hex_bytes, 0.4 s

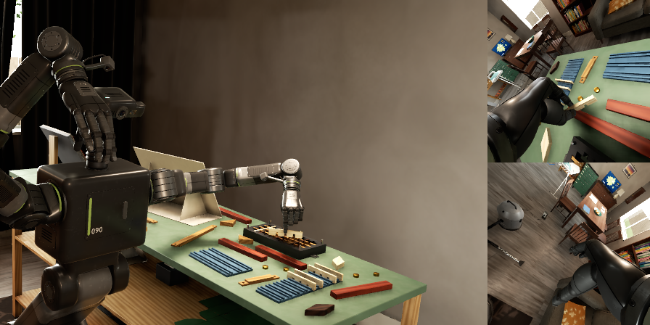R -285 209 1090, 0 100 0, 73 0 -68, 96, tips 15 -12 123, 21 106 124, 4 106 125, -13 107 122, -28 104 102. L 191 589 1866, 0 100 -7, 1 7 100, 0, tips 15 -37 125, 16 -55 126, 7 -43 71, -10 -40 63, -22 -39 57. Base. Camera 1572, 1 19 98, 100 -7 0

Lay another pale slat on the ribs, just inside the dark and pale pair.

7FF7FA7FE800800800000800800800800800800800800800800800800800800800843BDF7BC8077CE4ABFE7800800800800800800800800800800800800800800800800800800
